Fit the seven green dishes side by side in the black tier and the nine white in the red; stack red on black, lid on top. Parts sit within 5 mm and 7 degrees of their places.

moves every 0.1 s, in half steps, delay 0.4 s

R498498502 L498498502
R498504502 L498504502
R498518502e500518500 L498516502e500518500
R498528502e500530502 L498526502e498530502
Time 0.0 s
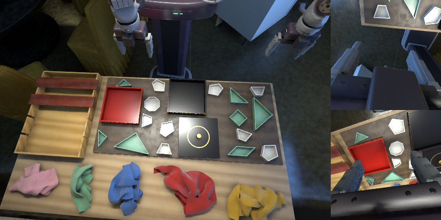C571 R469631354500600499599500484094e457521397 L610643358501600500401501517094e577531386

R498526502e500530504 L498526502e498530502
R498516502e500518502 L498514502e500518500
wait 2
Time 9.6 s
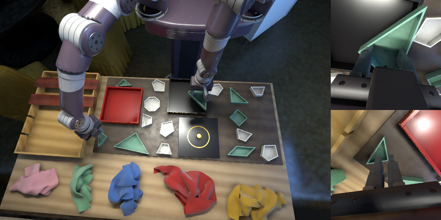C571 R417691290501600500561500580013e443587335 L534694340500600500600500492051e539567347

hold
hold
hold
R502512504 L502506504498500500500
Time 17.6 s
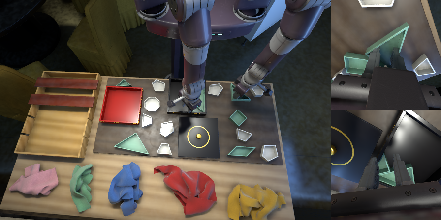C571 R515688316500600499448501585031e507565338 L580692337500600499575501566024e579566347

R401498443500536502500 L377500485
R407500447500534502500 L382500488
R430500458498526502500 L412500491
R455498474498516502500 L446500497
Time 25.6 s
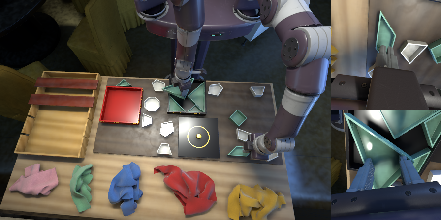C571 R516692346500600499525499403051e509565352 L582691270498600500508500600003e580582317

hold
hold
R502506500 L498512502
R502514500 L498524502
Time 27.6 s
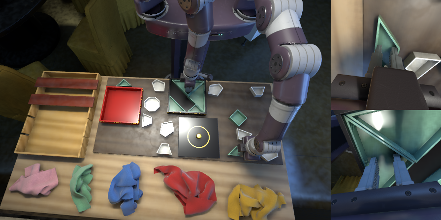C571 R524704354501600500493500400031e518578361 L582705270500600499508501600018e580595316

R498462502 L498456502
R494450502500498500482 L494436504
R478442505500482500500 L481436519500490500500
R454444507500462500500 L464448538500478500500
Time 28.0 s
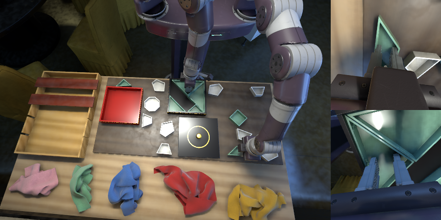C571 R524702354501600500493500400031e518576361 L582703270500600499508501600020e580593316

R421462512500436500500 L439470563500464500500
R395482516500416500500 L417488582502454500500
R385496516500406500500 L409496593502448500500
R385500516500404502500 L409498593502446500500
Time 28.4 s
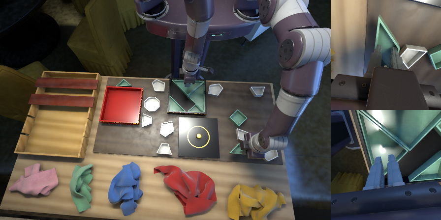C571 R521692354501600500503500400013e516567362 L579693273500600498502502600020e579583317

R387500518500402502500 L411498593502446500500
R389500520500404502500e417498481 L411500593502448502500e459488516
R391500520500406504500 L413500591502448502500
R396506530502406502500e400498420 L413498587502448500500e455494522
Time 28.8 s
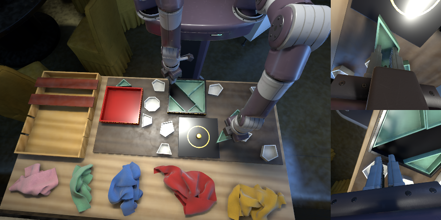C571 R499688356502600500561499421013e497562367 L562690290501600498468502595020e568571320

R399502519502406498500 L411498589502448500500
R391502510500398502500 L409500589500448498500
R393504516498402502500 L409498593500448500500
R397508518498406502500 L413498595502448502500
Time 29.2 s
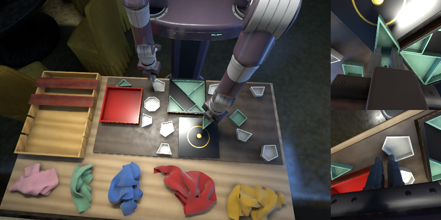C571 R474688359500600500598500479013e478562370 L543690310500600499434501575020e552567326

R419512514500424502500e420516500 L415502596502448500500e456502538
R448514505500448502500 L415508590502448500500
R476512501500474502500 L428510568500458500500
L449512545500472500500
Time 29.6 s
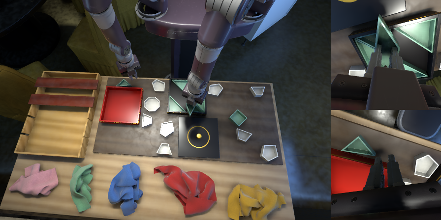C571 R449689363501600501587499549013e455562366 L523690329500600499410500543020e533565338

L473506521500486500500
L490500505
R502498502
hold
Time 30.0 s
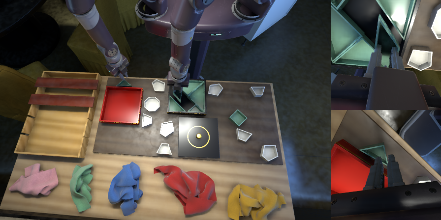C571 R439691364501600501567499574013e443564367 L507693346500600500401500511020e518567352

hold
hold
hold
hold
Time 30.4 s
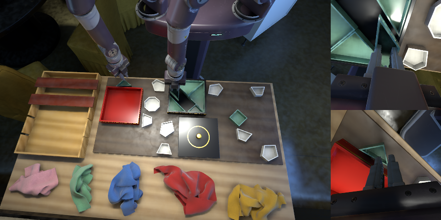C571 R439691364500600501567499574013e442564366 L505693348500600500400500507020e515568354

hold
hold
hold
hold
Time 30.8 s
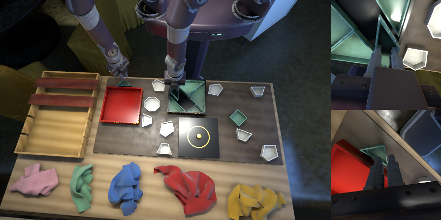C571 R439691364500600501567499574013e442564366 L505693348500600500400500507020e515568354

hold
hold
hold
hold
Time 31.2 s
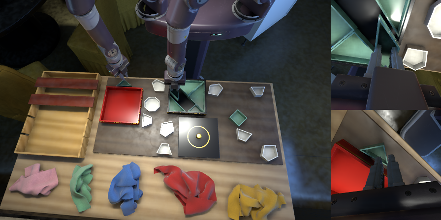C571 R439691364500600501567499574013e442564366 L505693348500600500400500507020e515568354

hold
hold
hold
hold
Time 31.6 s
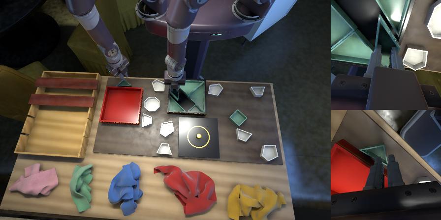C571 R439691364500600501567499574013e442564366 L505693348500600500400500507020e515568354

hold
hold
hold
hold
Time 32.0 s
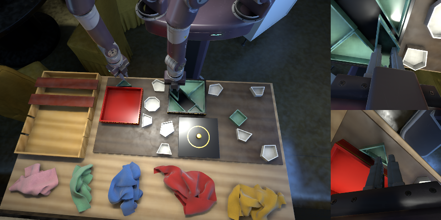C571 R439691364500600501567499574013e442564366 L505693348500600500400500507020e515568354

hold
R502512502 L500506502
R500526500498500502500 L500514502
R500530500 L500520502
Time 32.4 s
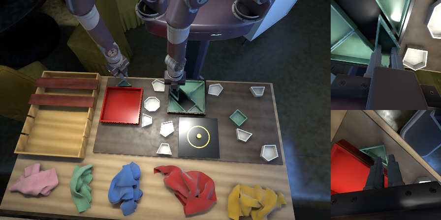C571 R439691364500600501567499574013e442564366 L505693348500600500400500507020e515568354

R500530500 L502522500498500502500
R502530500 L504524502
R502528502 L502524500
R502524502 L500522502
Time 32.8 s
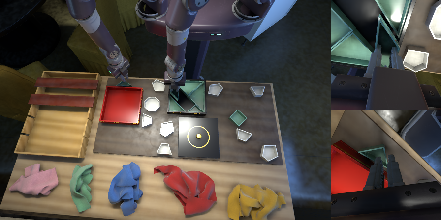C571 R439695364499600500567500574013e441568366 L504696348500600500400500507020e514570354

R502518502 L500516502
R502514502 L502510502
R500510500498498500487 L502506500500500500490
R502504502 L502502500500500500490
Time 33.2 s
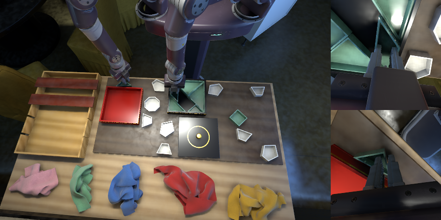C571 R439702364499600500567500574013e440575364 L504702347499600499400499507020e513575353

R502500502500500502500 L502500502500500500493
L502498502500500500497
R502498500
R502494500 L502488502
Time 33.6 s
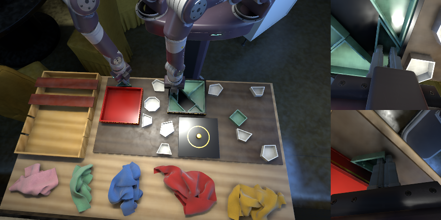C571 R439705364500600499566501575002e439578364 L504704347499600500400499507009e512578353

R502484500 L502478502
R502468502 L502462500
R504454504 L506450500500502500519
R502450502 L522444493500506500500
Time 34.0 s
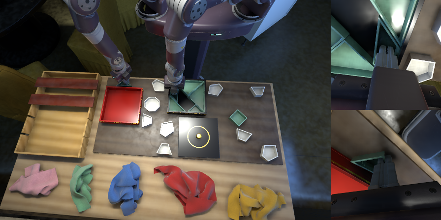C571 R439705364499600500566501575002e439578364 L504704348500600500400500507003e512578353

R506452500500502498500 L545446482500512500500
R524462493500514498500 L574462468500520500500
R551474485500530500500 L596480457500526500500
R586486473500552500500 L607492452502530498500
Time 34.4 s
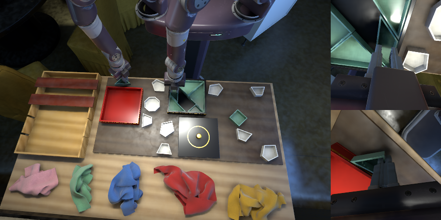C571 R439697364499600499567501575002e441570365 L506693347499600499400499509022e516567353

R610494462500568500500 L609498452500532498500
R622498461500574498500 L607500450498530498500
R622498461498576498500 L607498452498530498500
R622498461498576498500e613502478 L607500456500530498500
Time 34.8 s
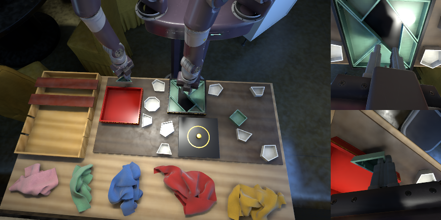C571 R446691361499600500578501563002e446564364 L522688339499600499403499524022e525562346

R622498461498576496500e611500476 L607500456500530498500e554504473
R623498457498578496500e608500474 L607500454500530500500e602504467
R621500456498580498500e603502482 L609502456500530502500
R618504458498578500500 L608508458498530502500
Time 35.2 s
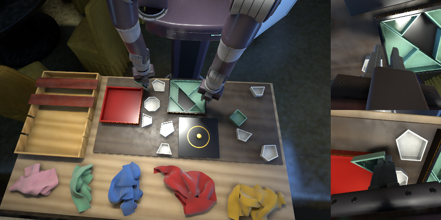C571 R473691352498600501599502512002e471564354 L545688328499600500411500546022e544561333

R614508460498574498500e582516504 L602512461498530500500
R592510467500558498500e557518513 L580514468500522500500
R563508475500538498500e533518512 L551512477500514500500
R531506486498520500500e516512509 L525506485
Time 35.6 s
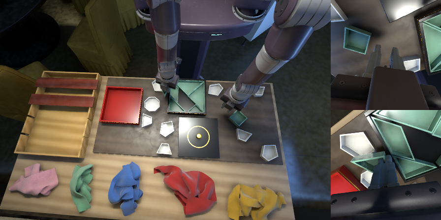C571 R500691343499600501590501456002e496564349 L568688317500600500424500565022e566561326

R508502494e506506504
R500498498
hold
hold
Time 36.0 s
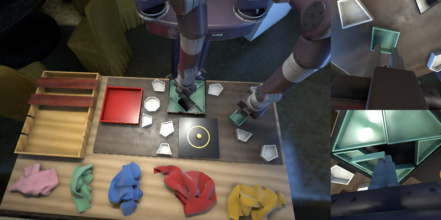C571 R518694337500600501566501425002e512568348 L584691311500600500434500575022e583565323

Le495500510
hold
R498502504 L498504502
R500508504498500498500 L498518502
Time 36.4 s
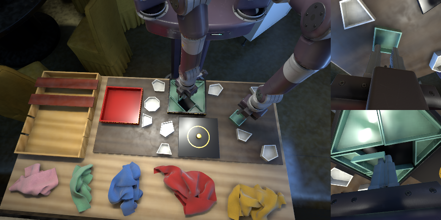C571 R518694337500600501566500425002e512568348 L584691310500600500434500575022e583565323

R500514502 L498530502
R500520502 L500532502
R498524502 L500530502498502500500
R498526504 L500530504
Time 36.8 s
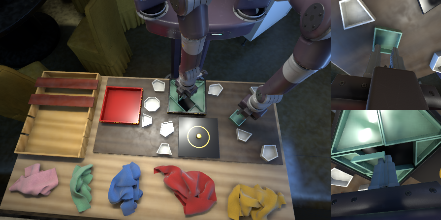C571 R518694337500600500566500425002e512568348 L584692310500600500434500575022e583566323

R498522504 L498528502
R496520506 L498522502
R498514502 L498516502
R498508502 L498512502
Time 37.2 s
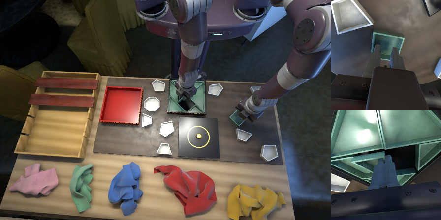C571 R518699337500600500566500425002e512573348 L584700310500600500435500576022e583573321

R498502502500500500510 L500508502500500500517
R498500502 L500502502
hold
hold
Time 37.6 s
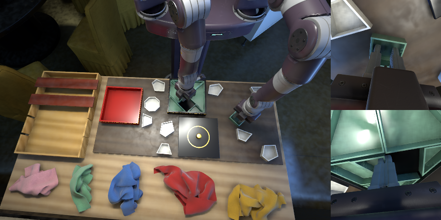C571 R518704337501600500566500425002e512577348 L584705310500600499435501576022e583578320

R500494502 L498494502500500500505
R500484502 L498488502
R500470502 L498468502500500500508
R498456502 L500444502
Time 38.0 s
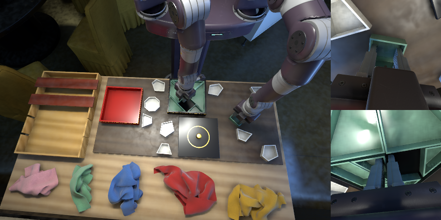C571 R518704337501600500566500425012e512578348 L584706310500600499435500576036e583579320

R486448495500494500495 L488434505500508500500
R467444482500484500500 L465442512500524500500
R440454465500470500500 L433462520500546500500
R409472445500454500500 L402484529500568500500
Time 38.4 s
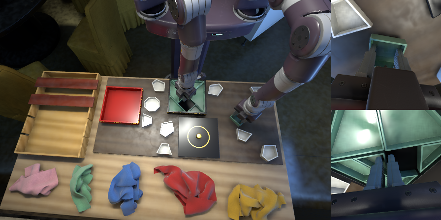C571 R518699337501600500566499425012e512575348 L584701310500600499435500576038e583576320

R392488432500446500500 L384496534500580500500
R386496430500444502500 L378500537500584500500
R386502430500442502500 L380500542500586500500
R388506432500442502500 L383502544500586500500
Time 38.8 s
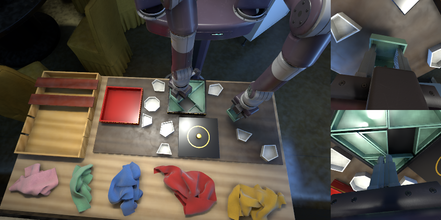C571 R509689332501600499578499437004e504564348 L574691314500600499456501590038e576565324

R403510441498450502500 L383504544500586500500
R428514458498464502500 L383508544500586502500
R457512476500478504500 L400514541500576502500
R482504491 L430518532502554502500
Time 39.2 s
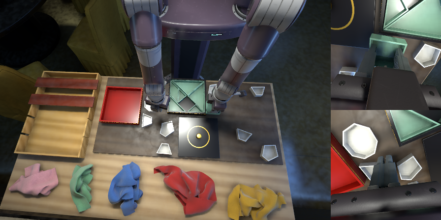C571 R484689316501600500597499475004e485565341 L547690320500600500517500598038e554564329

L463516520502532502500
L487508511
hold
L502500504500500502500
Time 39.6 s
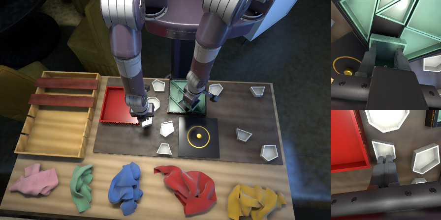C571 R470691308501600501600499498004e474570337 L523692328501600499569500572038e532566338

hold
hold
hold
hold
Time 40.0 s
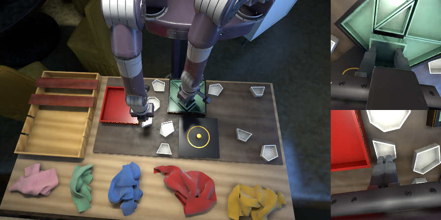C571 R471691308500600500600500498004e474571337 L520694330500600500575500566038e528568339

hold
L504498500
R504498500 L506498500
hold
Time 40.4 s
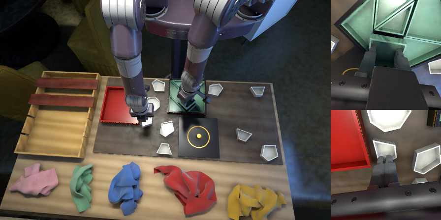C571 R470691308500600500600500498004e474571337 L520694330500600500575500566038e528568339

R502498502
hold
hold
hold
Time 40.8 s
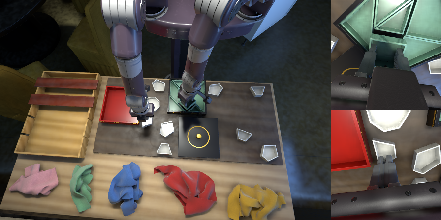C571 R471691308500600500600500498004e475571337 L520694330500600500575500566038e528568339

hold
hold
hold
hold
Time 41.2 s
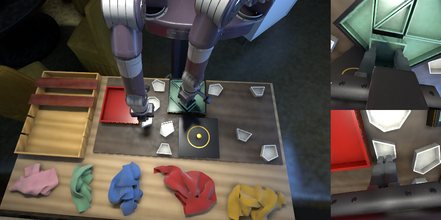C571 R471691308500600500600500498004e475571337 L520694329500600500575500566038e528568339

hold
hold
hold
hold
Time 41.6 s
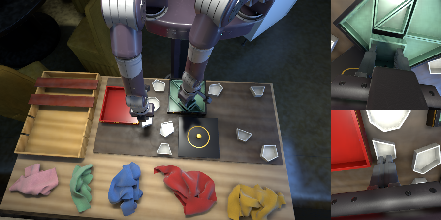C571 R471691308500600500600500498004e475571337 L520694329500600500575500566038e528568339

hold
hold
hold
R502512502 L502506502
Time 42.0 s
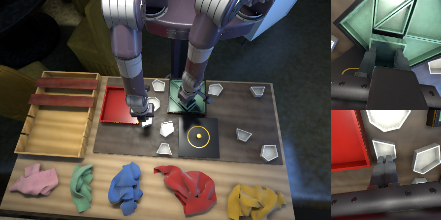C571 R471691308500600500600500498004e475571337 L520694329500600500575500566038e528568339

R500526502 L502514500500502502500
R500532502498500500500 L502520500
R500530500 L502524502
R502530502 L502526502
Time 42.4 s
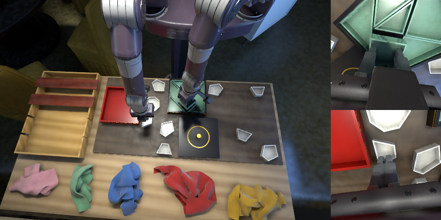C571 R471691308500600500600500498004e475571337 L520694329500600500575500566038e528568339

R502530502 L502524502
R502526502 L502520502
R502518502 L500516502
R502514502 L502510502
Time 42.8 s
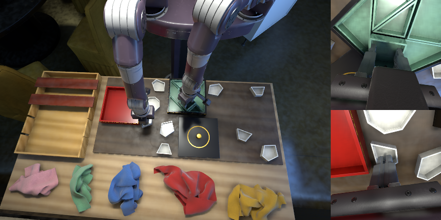C571 R470699308500600500600500498004e474576335 L520699329500600500576501565038e527572338

R502510502500500500521 L502506502500500500490
R502504502 L502502500500500500490
L502498500498500500493
L502498502
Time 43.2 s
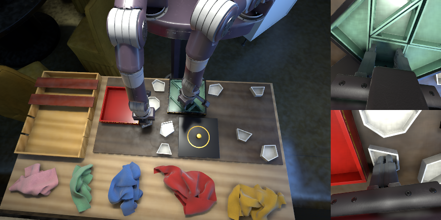C571 R470704308500600500600500498004e474582334 L520704329500600500576501565038e526577337

R502496502500500500506 L502496502
R502492502 L502488502500500500500
R502482502498500500507 L500478502
R502468502 L500462502
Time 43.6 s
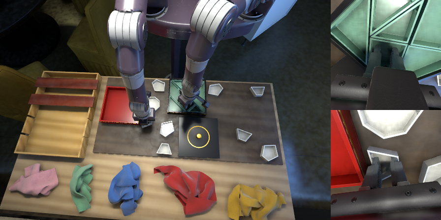C571 R470705308500600500600500498022e474583334 L520704329499600499576501565021e526578337

R502456502500500500500 L506448500500496500505
R502450502 L521442489500482500500
R500450502502496500500 L539444476500462500500
R486456503500480500500 L566462458500436500500
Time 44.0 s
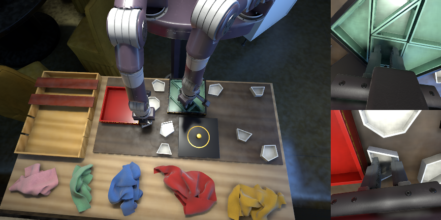C571 R470702308500600499600500498024e474580335 L520700329499600499576501565021e527574338

R468466504500460500500 L587482445500414500500
R445480509500430500500 L595494439500404498500
R429492512500406500500 L597498439500402498500
R419498514500398502500 L597498439500404498500
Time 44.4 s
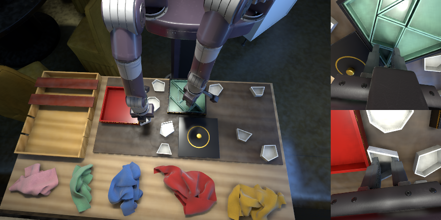C571 R470693308500600499600500501024e474573337 L526689325499600499561501579026e532565337

R417500514500396502500 L597498439500404500500
R419502514500396502500 L599500439500402500500
R423506514500400502500 L600500437500402498500
R439512511500420502500 L600500437500404498500
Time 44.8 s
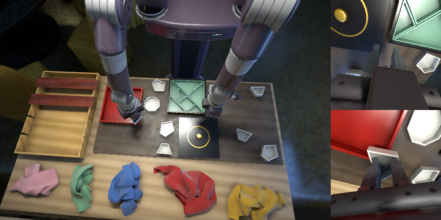C571 R457689310501600499583500555024e466569339 L547688312500600499494501600026e550563328

R460514506500448502500 L597500439500404498500
R480508505500474502500 L598500437500402498500
L600500437500402500500
L600500437498404500500
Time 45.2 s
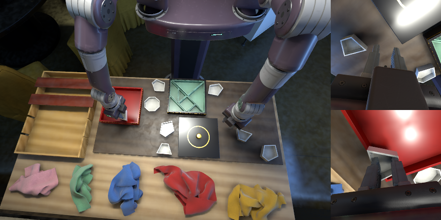C571 R440691312501600500524500597024e455571342 L568688298499600500429500571026e568565323

L597500439498404498500
L597504439500402498500
L593508441500406498500
L573512454500428498500
